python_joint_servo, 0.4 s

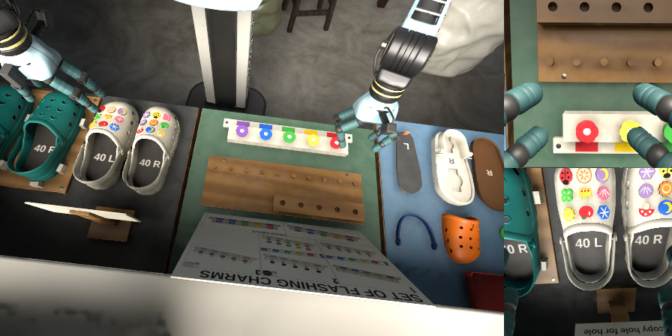R joints 106 51 -92 103 -78 98 142, 466 -210 239, 0 0 -100, 0 100 0, 112, tips 19 -66 131, 19 66 131, -19 66 131, -19 -66 131. L joints 93 100 -90 122 -98 75 -64, 420 427 166, 33 2 -94, 5 -100 0, 60, tips 19 38 120, 19 -38 120, -19 -38 120, -19 38 120. Torso joints 635. Base. Camera 735 189 710, -36 1 -93, -15 99 6
right.servo_j([1.846, 0.890, -1.611, 1.791, -1.363, 1.702, 2.482])
right.gripper.move(0.112)
right.move_thumb(0.019, -0.066, 0.131)
right.move_index(0.019, 0.066, 0.131)
right.move_middle(-0.019, 0.066, 0.131)
right.move_ring(-0.019, -0.066, 0.131)
left.servo_j([1.617, 1.740, -1.575, 2.126, -1.705, 1.301, -1.120])
left.gripper.move(0.060)
left.move_thumb(0.019, 0.038, 0.120)
left.move_index(0.019, -0.038, 0.120)
left.move_middle(-0.019, -0.038, 0.120)
left.move_ring(-0.019, 0.038, 0.120)
torso.move(0.635)
base.move(0.000, 0.000, 0.000)

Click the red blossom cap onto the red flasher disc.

right.servo_j([1.846, 0.891, -1.611, 1.793, -1.363, 1.702, 2.482])
left.servo_j([1.633, 1.694, -1.536, 2.081, -1.681, 1.350, -1.125])
left.gripper.move(0.059)
left.move_index(0.019, -0.038, 0.121)
left.move_middle(-0.019, -0.038, 0.121)
